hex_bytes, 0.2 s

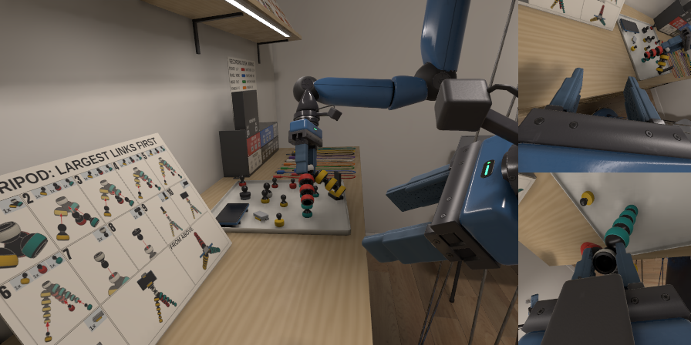R 103 217 777, -11 88 -47, 56 45 70, 33. L 125 142 296, -47 50 73, 59 -43 68, 60. Base. Camera 1167, -2 26 96, 100 8 0

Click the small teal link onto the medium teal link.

81082A851800800800FFF8008008008008008005D7800800800
